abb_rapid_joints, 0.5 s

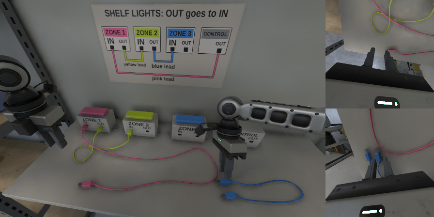R joints 79 50 -93 104 101 -96 -36, 342 -217 39, -43 0 -90, 90 0 -43, 19. L joints 114 65 -111 113 99 -87 35, 397 291 144, 0 0 -100, -19 -98 0, 28. Torso joints 362. Base. Head -3 36. Camera 127 -5 451, 81 -4 -59, -5 -100 0
T_ROB_R: MoveAbsJ [79.2,50.3,-92.8,104.4,101.0,-95.7,-35.6], vmax, fine, tool0;
T_ROB_R: g_MoveTo 19.3;
T_ROB_L: MoveAbsJ [113.6,65.1,-111.2,113.0,99.3,-86.7,34.9], vmax, fine, tool0;
T_ROB_L: g_MoveTo 28.1;
Set_torso [362.4];
Set_base [0.0,0.0,0.0];
Set_head [-3.1,36.1];

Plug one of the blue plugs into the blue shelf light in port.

T_ROB_R: MoveAbsJ [76.8,51.0,-93.7,105.8,98.9,-93.3,-35.3], vmax, fine, tool0;
Set_base [-0.1,0.0,0.0];
